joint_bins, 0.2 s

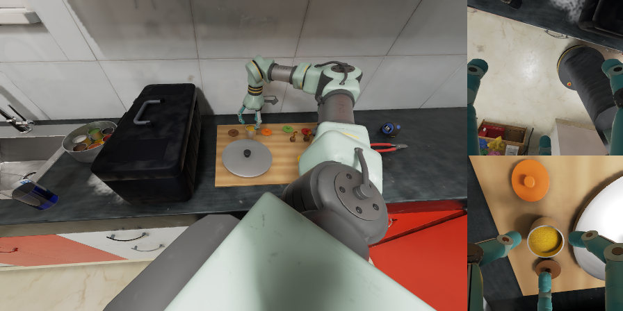R joints 106 77 -112 80 -117 101 56, 431 -585 88, 0 0 -100, -9 100 0, 66, tips 0 -42 147, 35 20 147, -36 20 146. L joints 136 22 -114 62 -102 136 -104, 522 192 435, 0 0 -100, 0 -100 0, 142, tips 0 82 147, 71 -41 147, -71 -41 147. Torso joints 351. Base. Head -48 48. Camera 78 -61 544, 45 -50 -75, -74 -67 0

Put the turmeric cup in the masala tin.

118 127 129 127 133 117 133 118 128 128 128 128 128 128 128 128 128 128 128 128 128 128 128 128 255 128 128 128 128 128 128 128 128 128 128 128 128 128 128 128
